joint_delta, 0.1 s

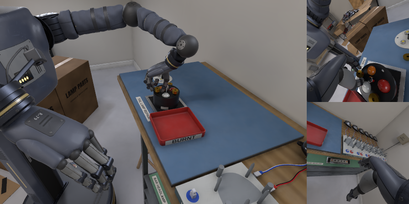R joints 69 70 -45 136 70 -95 58, 430 -263 208, 0 0 -100, 100 0 0, 96, tips 15 -12 123, 21 106 124, 4 106 125, -13 107 122, -28 104 102. L joints 99 28 -107 73 123 -110 -145, 503 195 105, -1 -1 -100, 99 -17 0, 27, tips 15 -26 124, 24 -68 126, 6 -68 125, -10 -40 66, -22 -39 59. Torso joints 693. Base. Camera 595 -430 497, -14 79 -59, 98 18 1

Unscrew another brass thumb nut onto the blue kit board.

R499501500500500501500500 L500500500501499500502499t500500500i500500500m500500500r500499499l500500500
